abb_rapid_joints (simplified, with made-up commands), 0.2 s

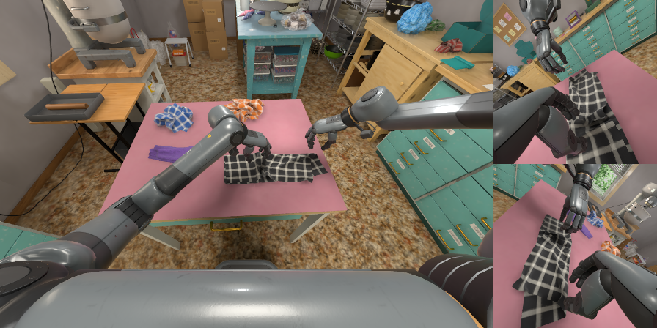R joints 104 78 -139 92 -15 37 89, 552 -279 223, -2 -7 -100, 39 92 -8, 27, tips 17 25 123, 25 69 125, 6 68 124, -15 69 121. L joints 32 23 -39 108 51 -77 -13, 515 -40 197, 0 -2 -100, -32 95 -2, 42, tips 17 -18 124, 26 -75 125, 6 -79 124, -15 -76 121. Torso joints 640. Base. Head 0 54. Camera 123 0 701, 58 0 -81, 0 -100 0
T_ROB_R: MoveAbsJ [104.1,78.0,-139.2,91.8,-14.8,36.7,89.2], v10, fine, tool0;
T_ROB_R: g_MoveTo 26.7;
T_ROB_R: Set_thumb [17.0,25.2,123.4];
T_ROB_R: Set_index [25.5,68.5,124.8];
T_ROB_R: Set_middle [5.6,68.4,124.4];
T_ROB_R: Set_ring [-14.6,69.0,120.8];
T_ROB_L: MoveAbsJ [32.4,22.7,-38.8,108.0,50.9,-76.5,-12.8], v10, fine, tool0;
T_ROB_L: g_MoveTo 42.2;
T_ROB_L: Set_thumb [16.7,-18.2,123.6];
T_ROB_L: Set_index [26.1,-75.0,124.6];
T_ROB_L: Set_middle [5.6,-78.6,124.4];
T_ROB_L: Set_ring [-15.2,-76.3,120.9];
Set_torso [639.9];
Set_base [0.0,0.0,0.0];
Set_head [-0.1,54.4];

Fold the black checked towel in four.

T_ROB_R: MoveAbsJ [100.7,77.2,-135.8,91.3,-21.6,39.7,87.8], v150, fine, tool0;
T_ROB_R: g_MoveTo 27.0;
T_ROB_R: Set_thumb [17.0,24.9,123.5];
T_ROB_R: Set_index [25.6,68.5,124.8];
T_ROB_R: Set_middle [5.6,68.3,124.4];
T_ROB_R: Set_ring [-14.7,69.8,120.9];
T_ROB_L: MoveAbsJ [28.9,25.1,-37.4,111.1,48.9,-76.1,-10.7], v150, fine, tool0;
T_ROB_L: g_MoveTo 36.7;
T_ROB_L: Set_thumb [16.7,-21.2,123.5];
T_ROB_L: Set_index [26.1,-72.0,124.5];
T_ROB_L: Set_middle [5.6,-73.6,124.4];
T_ROB_L: Set_ring [-15.2,-72.3,120.9];
